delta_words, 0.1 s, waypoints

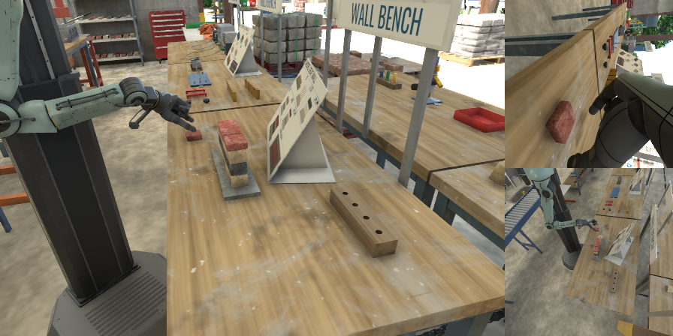R -244 436 1124, 73 66 17, -23 0 97, 51, tips 20 8 149, 19 104 150, 8 53 89, -13 48 80. Base. Camera 1359, -2 49 87, 100 4 0

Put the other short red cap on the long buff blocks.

R left 5 down 8 away 8 ccw 2 close 1i500500500m500500500r500500500 B500500501
